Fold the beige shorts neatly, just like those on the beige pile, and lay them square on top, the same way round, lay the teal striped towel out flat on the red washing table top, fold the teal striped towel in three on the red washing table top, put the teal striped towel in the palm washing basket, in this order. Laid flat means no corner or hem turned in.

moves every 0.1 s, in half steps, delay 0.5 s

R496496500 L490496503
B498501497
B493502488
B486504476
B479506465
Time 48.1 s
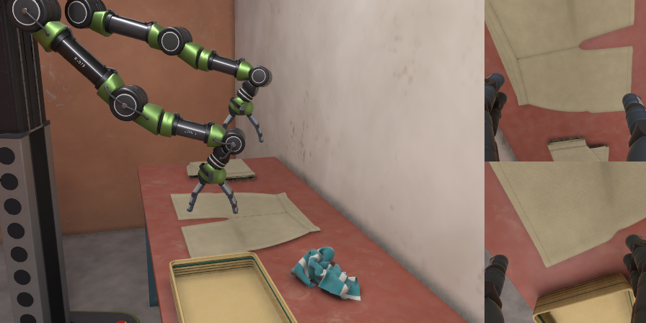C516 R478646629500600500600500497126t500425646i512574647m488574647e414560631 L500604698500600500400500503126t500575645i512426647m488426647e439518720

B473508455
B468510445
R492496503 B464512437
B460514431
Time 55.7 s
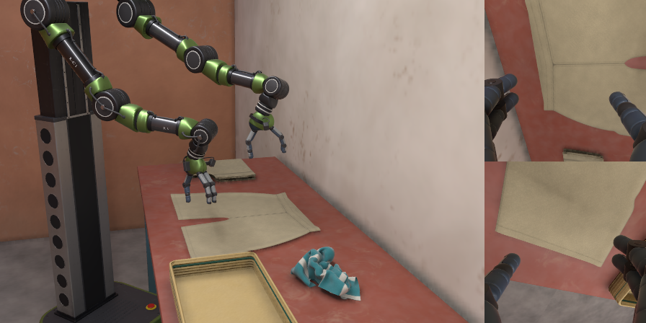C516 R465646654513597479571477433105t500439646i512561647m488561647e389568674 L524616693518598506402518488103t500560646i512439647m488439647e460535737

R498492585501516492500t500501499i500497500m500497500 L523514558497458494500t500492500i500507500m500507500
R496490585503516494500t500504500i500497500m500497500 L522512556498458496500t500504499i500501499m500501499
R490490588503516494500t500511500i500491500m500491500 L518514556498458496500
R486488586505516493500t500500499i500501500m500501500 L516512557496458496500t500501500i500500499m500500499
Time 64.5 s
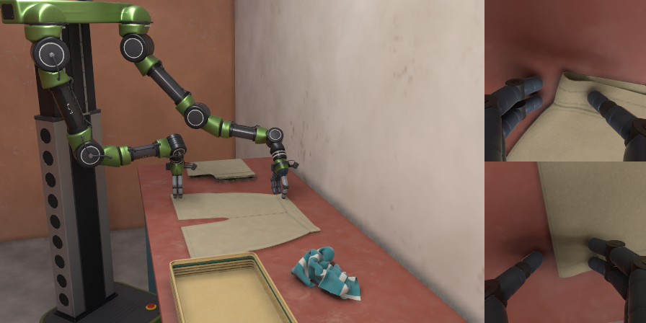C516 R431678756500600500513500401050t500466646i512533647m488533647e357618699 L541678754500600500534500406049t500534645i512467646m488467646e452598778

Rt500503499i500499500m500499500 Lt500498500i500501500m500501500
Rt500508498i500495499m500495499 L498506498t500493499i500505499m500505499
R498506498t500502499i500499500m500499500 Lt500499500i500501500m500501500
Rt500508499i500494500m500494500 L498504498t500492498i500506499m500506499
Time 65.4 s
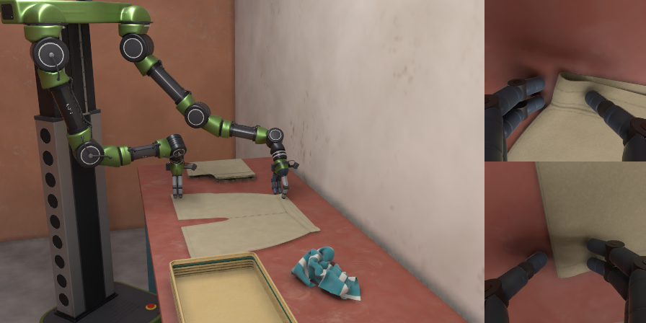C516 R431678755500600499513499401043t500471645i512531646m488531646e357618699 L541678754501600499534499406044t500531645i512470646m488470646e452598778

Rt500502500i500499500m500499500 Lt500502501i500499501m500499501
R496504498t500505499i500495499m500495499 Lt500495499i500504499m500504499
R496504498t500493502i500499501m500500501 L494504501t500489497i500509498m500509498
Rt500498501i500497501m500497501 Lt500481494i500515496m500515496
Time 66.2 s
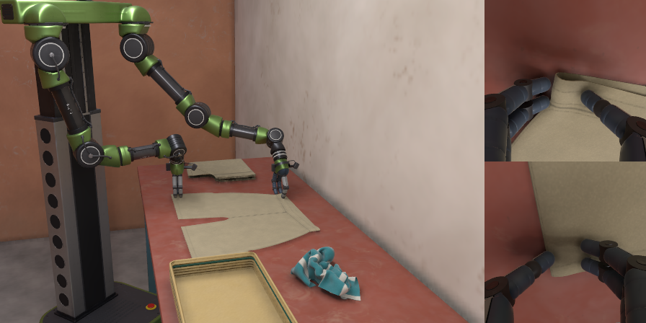C516 R431678755500600499513499401028t500480644i512525645m488524645e357618699 L541678753501600499534499406029t500524644i512478646m488478646e452598778

Rt500514495i500489497m500489497 Lt500504503i500499502m500499502
Rt500512495i500489497m500489497 Lt500504503i500498502m500498502
Rt500504499i500495499m500495499 L498498498t500506503i500496501m500496501
Rt500499502i500499501m500499501 Lt500508504i500494502m500494502
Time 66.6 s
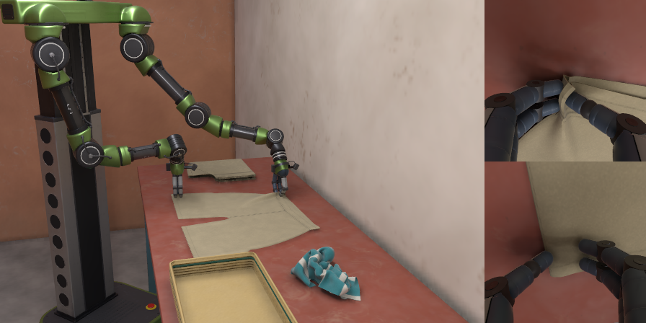C516 R432678755500600499513499401028t500478645i512523646m488523646e357618699 L541679753500600500534500406001t500508639i512490642m488489642e452598778

Rt500495504i500502502m500502502 Lt500509503i500493501m500494501
Rt500495504i500502502m500503502 Lt500509503i500495501m500495501
Rt500496503i500502502 Lt500509502
Rt500496502 Lt500501501i500501500m500502500
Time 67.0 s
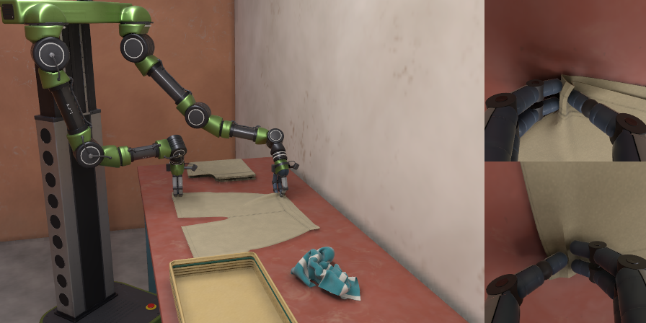C516 R432678755500600500513500401001t500495639i512513643m488512643e357618699 L541678753500600500534500406006t500511642i512488645m488487645e452598778

R498502496t500495502i500503502m500503502 Lt500495499i500505499m500506499
Rt500492502i500504502m500503502 L496504496t500488496i500510497m500511497
Rt500492502m500504502 L496504498t500486494i500512496m500512496
Rt500492502i500504502 Lt500491497i500507498m500508497
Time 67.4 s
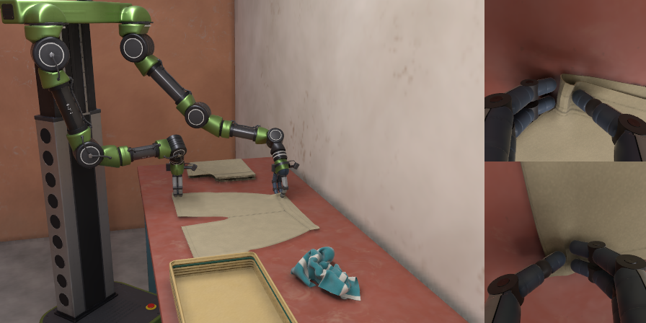C516 R431678755500600500513500401005t500491643i512513645m488513645e357618699 L542678753500600500534500406019t500518644i512481646m488481646e453597778

Rt500493501i500505501m500504501 Lt500498500i500502500m500503499
Rt500497501i500502501m500502501 Lt500500501m500502500
Rt500502500i500499500m500499500
R498506496t500507498i500495499m500495499 L498500498
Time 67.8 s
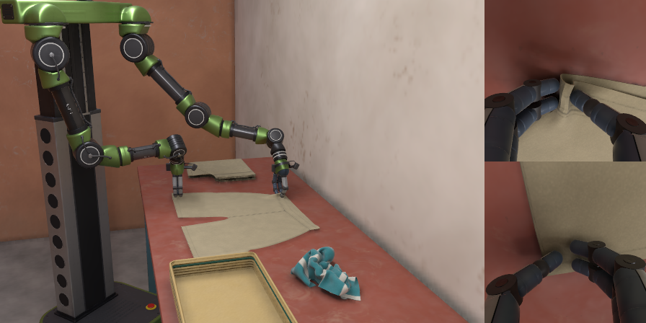C516 R432678754500600500513500401010t500486644i512514646m488514646e356618699 L541678753500600500534500406004t500509642i512489644m488488645e453597777

Rt500512495i500492497m500492497 Lt500500501i500501500m500502500
Rt500514494i500490496m500490496 Lt500499500i500502500m500503499
Rt500514494i500489496m500489496 L498500498t500493498i500506498m500507497
R498502498t500511495i500489496m500490496 L498500498t500488494i500511495m500512495
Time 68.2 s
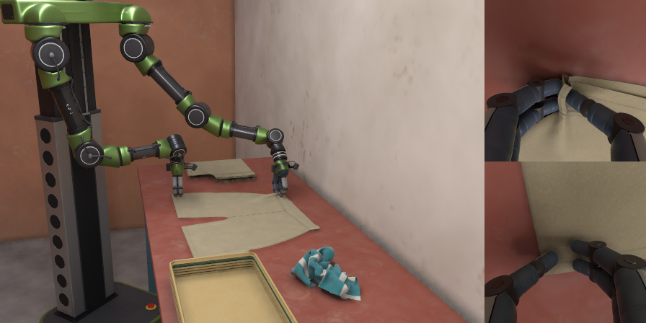C516 R432678754500600500513500401013t500484645i512514646m488514646e356618699 L541678753500600500534500406003t500509642i512489645m488488645e453597777

Rt500510495i500489496m500489496 Lt500485493i500513495m500514494
R498502496t500511495i500488496m500489496 L498500498i500513494m500514494
Rm500489496 L498500496t500486493
Ri500489495
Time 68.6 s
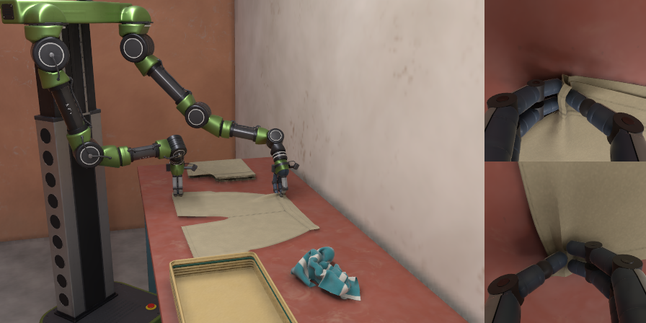C516 R432678754500600500513500401000t500496640i512509644m488508644e356618699 L541678753500600500534500406002t500509642i512489645m488489645e453597777

Rt500512494i500488495m500488495
hold
hold
hold
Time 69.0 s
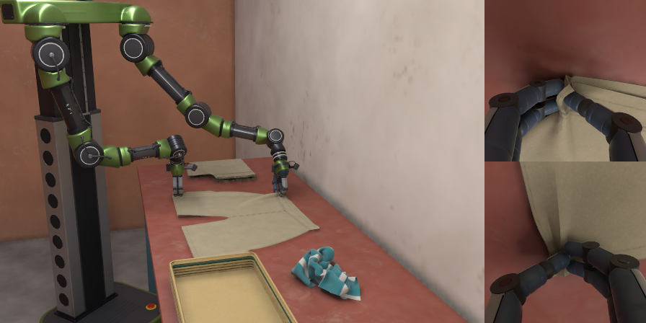C516 R432678754500600500513500401000t500496640i512507644m488507644e356618699 L541678753500600500534500406000t500507642i512491644m488490645e453597777

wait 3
R498496496 L500492496
R497488492 L499484494
R499482490m500488495 L499478492
R499480490t500513494 L499476490i500513495
R499478492 L499476490
R499478492t500513493i500488494 L499476490
R499478492t500514493i500487494m500487494 L501476492t500486493m500514495
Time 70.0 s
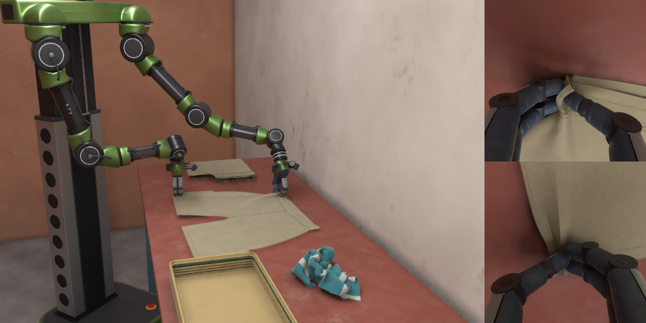C516 R432678753500600500513500401000t500496641i512506644m488507644e356618698 L542678752500600500534500406000t500506642i512491644m488490645e453597777

R499480492 L501478492
R499486494 L501484494
L498490496m500514494
R498496498t500514492 Li500513494
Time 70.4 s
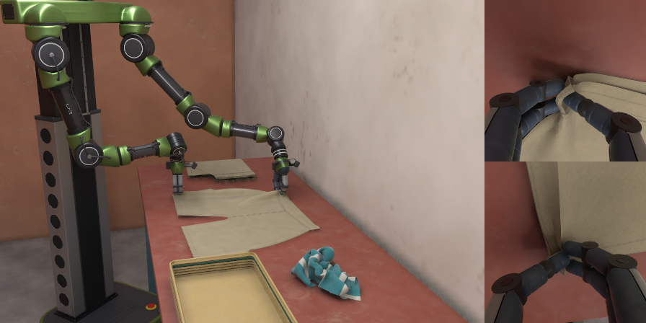C516 R432675752500600500513500401000t500496641i512506644m488507644e356618698 L542675751500600500534500406000t500506642i512491644m488490645e452598776

Lt500485492
hold
hold
R499492494 L498496498
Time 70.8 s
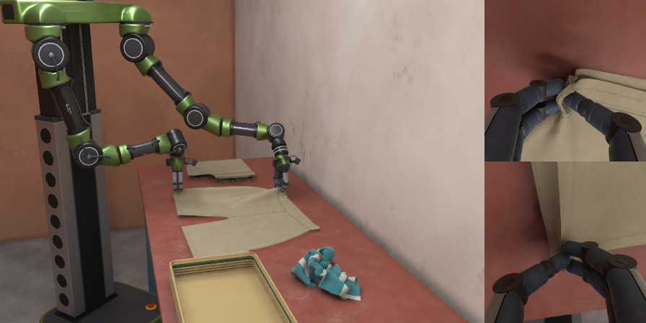C516 R432671751500600500513500401000t500496642i512506645m488507644e356618698 L542671749500600500534500406000t500507642i512491645m488491645e452598776

R501484488 L498494496
R502474482 L497490494500502500500
R502468478 L497488494
R503464473 L499486494
R503460470 L499486492500502500500
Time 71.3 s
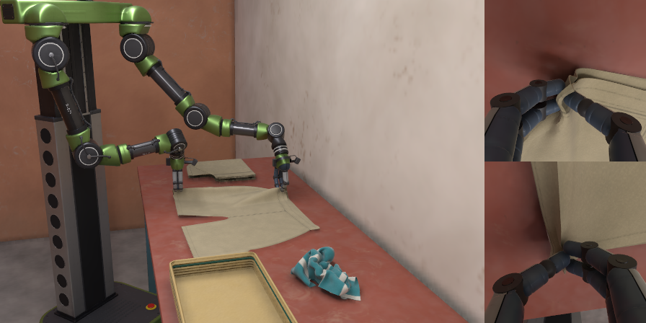C516 R432671751500600500513500401000t500497642i512506645m488507644e356618698 L542671749500600500534500406000t500507642i512491645m488491645e451598776

R504458467 L497486492
R504456465 L497484490500502500500
R506452463 L497484490500504500500
R506450461 L497484490
